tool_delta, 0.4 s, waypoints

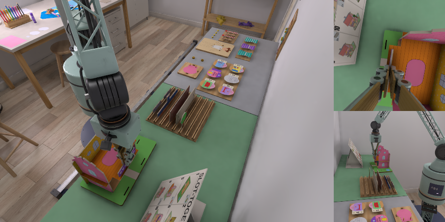R -142 655 358, 0 100 0, -92 0 39, 3. Base. Camera 790, 1 73 68, 100 -2 0

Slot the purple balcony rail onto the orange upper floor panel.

R500500500500500500515 B500500500
